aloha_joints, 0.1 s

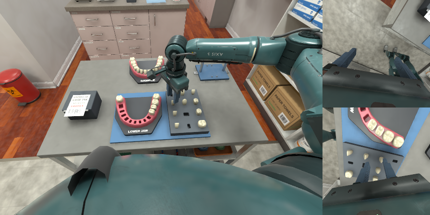R joints 80 45 -92 99 -98 82 -47, 465 -206 967, -1 0 -100, 98 19 -1, 37. L joints -3 110 7 107 110 -88 19, 366 443 1153, 0 0 -100, 0 -100 0, 110. Torso joints 487. Base. Head -20 52. Camera 100 -25 1408, 58 -21 -79, -34 -94 0
[-0.048, 1.911, 0.117, 1.872, 1.915, -1.530, 0.325, 1.00, 1.390, 0.794, -1.603, 1.731, -1.719, 1.437, -0.815, 0.34, 0.487, 0.000, 0.000, 0.000, -0.344, 0.903]

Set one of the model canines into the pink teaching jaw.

[-0.049, 1.910, 0.116, 1.874, 1.913, -1.529, 0.325, 1.00, 1.384, 0.848, -1.603, 1.720, -1.715, 1.424, -0.723, 0.34, 0.487, 0.000, 0.000, 0.000, -0.343, 0.903]
